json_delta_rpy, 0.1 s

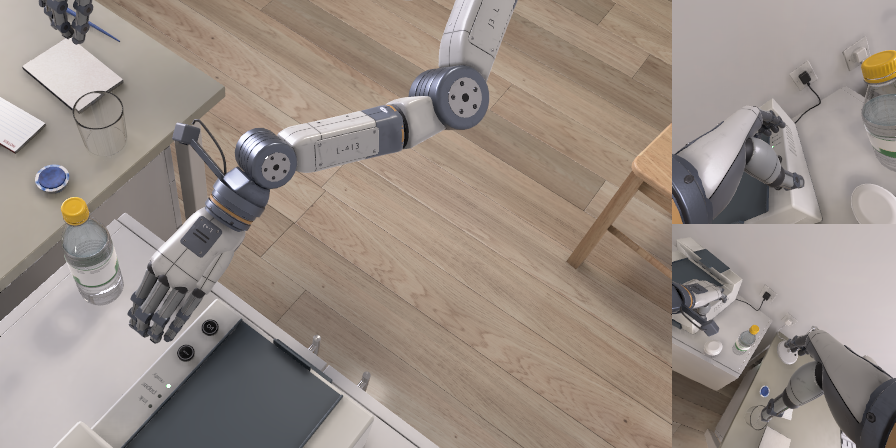R 511 -100 384, 0 0 -100, 100 0 0, 96, tips 15 -12 123, 21 106 124, 4 106 125, -13 107 122, -28 104 102. L 685 124 163, 32 -5 -95, -95 -3 -32, 82, tips 15 1 125, 21 -95 126, 4 -95 126, -12 -96 122, -27 -93 108. Camera 960 503 1077, -46 -26 -85, -60 79 8

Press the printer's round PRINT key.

{"left": {"position": {"x": 14.8, "y": 13.1, "z": 7.2}, "rotation": {"roll": 0.9, "pitch": -3.3, "yaw": 0.8}}}
